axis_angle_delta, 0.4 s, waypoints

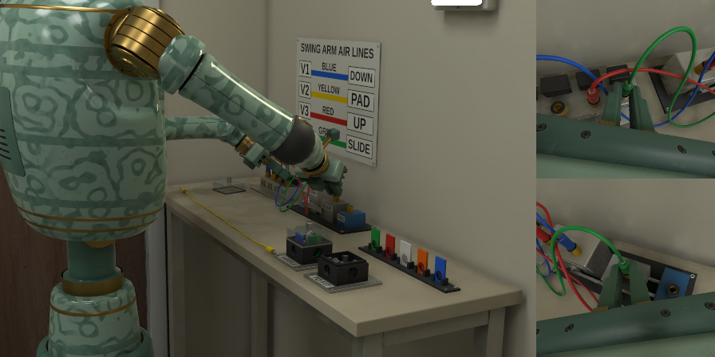R 610 -17 83, 69 35 -64, 45 -89 0, 11. L 632 246 71, 66 -40 -64, -51 -86 1, 11. Base. Camera -466 -1481 507, 51 84 -21, 86 -52 1

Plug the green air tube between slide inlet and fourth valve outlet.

right position: -0.1 0.0 0.1; rotation: -0.75 0.62 -0.21 0.1; gripper: 2.4
left position: 0.0 0.0 0.1; rotation: 0.27 0.95 0.13 0.1; gripper: 2.3
base: 0.0 0.0 0.0
